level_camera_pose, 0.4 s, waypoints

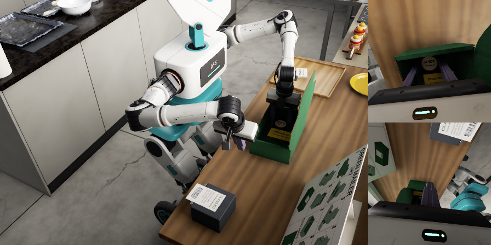R 129 849 889, 20 91 37, -88 0 47, 0. L 339 1031 1199, 0 100 0, 88 0 -48, 56. Base. Camera 1869, -5 63 77, 100 8 0
R532712472520591537412500547000 L585758550500600500588500452056 B500500500

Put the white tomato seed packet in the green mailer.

L585756550500600500588500452067
